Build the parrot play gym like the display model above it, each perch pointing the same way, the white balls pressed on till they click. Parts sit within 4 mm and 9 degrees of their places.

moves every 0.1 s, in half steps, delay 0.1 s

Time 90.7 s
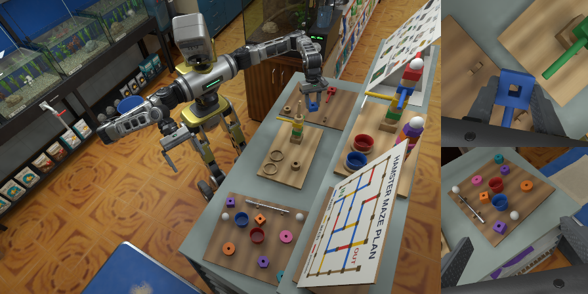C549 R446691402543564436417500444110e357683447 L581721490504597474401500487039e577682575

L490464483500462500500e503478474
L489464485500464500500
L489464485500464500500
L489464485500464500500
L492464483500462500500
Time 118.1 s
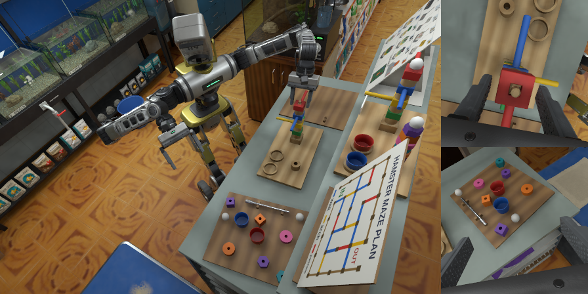C549 R446685402543564436417500444110e358682446 L559691464488597477412500547056e573660545

R500404500 L513442522496494501500e494480521
R500402500 L519444530490484499529
R502404501 L526462536486476498500
R500410500 L527482538482472499525
R500430500 L527492538482470499500
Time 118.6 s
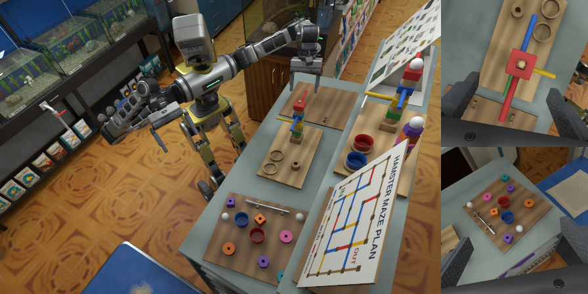C549 R446659402543564437417500444110e369674438 L564679471492594468406504535100e573656552

R500454500 L527492538482468499500
R498478499 L526488536482470499500
R501492498 L525484531482470499500
L524478529482470499500
L522474526482470499500
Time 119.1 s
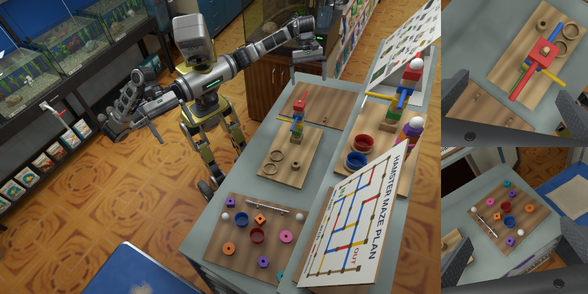C549 R446651402543564436417500444110e375669435 L571676481504587451401508506110e574662569

L519470523482470499500
L517466521482468499500
L516460517482468499500
L515456514482470499500
L513452512482470499500
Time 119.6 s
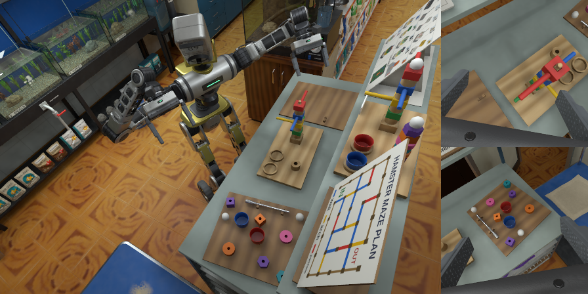C549 R446651402543564436417500444110e375669435 L575666486521577440403507475110e574665577

L513452512482470499500
L513450512482470499500e492482506
L512452511482470497500
L508460510486476498500
L506474508490484499500
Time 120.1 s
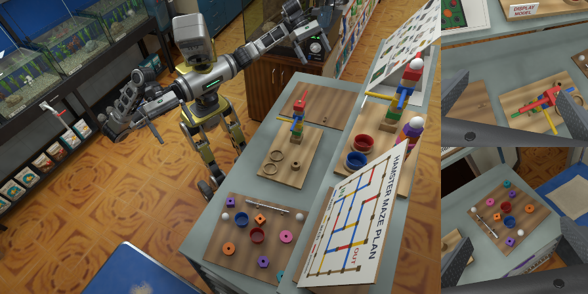C549 R446651402543564436417500444110e374669435 L579654490539566436414502449110e572662580

L505486503
L502496501498498499500
hold
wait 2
B500500496
B500500488
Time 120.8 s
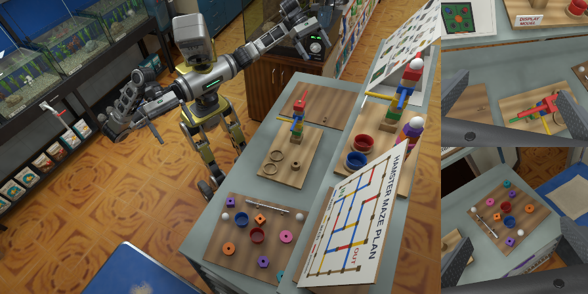C549 R446651402543564436417500444110e374669435 L580651490543564436417500445110e572661580

B500500478
R498500501 L499500498 B500500469
B500500461
R498500499 B500500454
R498500499 B500500446
